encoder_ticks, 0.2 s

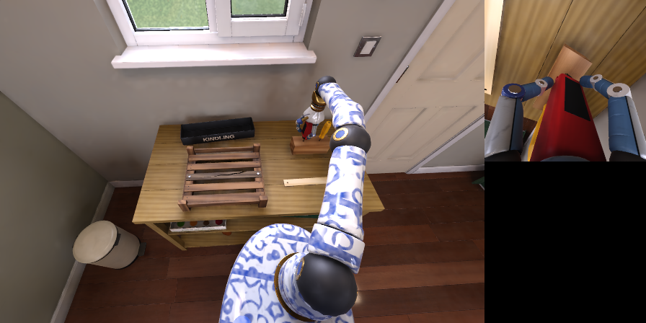R joints 16 73 41 37 -40 78 -5, 707 -45 138, 0 0 -100, 98 22 0, 49, tips 0 -30 147, 30 17 146, -28 16 147. Torso joints 577. Base. Camera 11 163 810, 57 10 -82, 17 -99 0
2226,2882,2512,2466,1595,2940,1994,49,0,-30,147,30,17,146,-28,16,147,577,0,0,2048

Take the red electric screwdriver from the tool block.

2225,2882,2512,2465,1595,2940,1994,39,0,-23,147,28,16,146,-24,13,147,577,0,0,2048
